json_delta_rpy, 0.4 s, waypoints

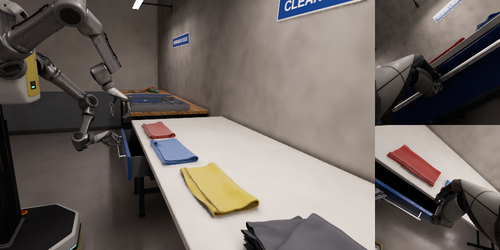R 537 -187 973, -14 0 -99, 99 0 -14, 35, tips 14 26 134, 25 76 135, 6 77 135, -11 77 131. L 537 22 740, 76 0 -65, -65 -1 -76, 0, tips 17 -43 133, 28 -56 136, 7 -53 134, -11 -59 130. Base. Camera 480 -1403 1227, 33 91 -24, 94 -33 3

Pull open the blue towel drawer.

{"right": {"position": {"x": -0.5, "y": -0.3, "z": 0.2}, "rotation": {"roll": 0.0, "pitch": 0.1, "yaw": 0.0}, "thumb": {"thumb_x": -0.1, "thumb_y": 0.1, "thumb_z": 0.0}, "ring": {"ring_x": 0.0, "ring_y": -0.2, "ring_z": -0.4}}, "left": {"position": {"x": -50.2, "y": -0.8, "z": 1.2}, "rotation": {"roll": 0.2, "pitch": -0.2, "yaw": -0.3}, "thumb": {"thumb_x": 1.1, "thumb_y": -26.4, "thumb_z": -12.0}, "index": {"index_x": -7.0, "index_y": 21.0, "index_z": -9.0}, "middle": {"middle_x": -0.6, "middle_y": 3.1, "middle_z": -2.2}, "ring": {"ring_x": 0.1, "ring_y": 1.7, "ring_z": -0.8}}, "base": {"forward": 0.1, "left": 0.0, "turn_left": 0.0}}
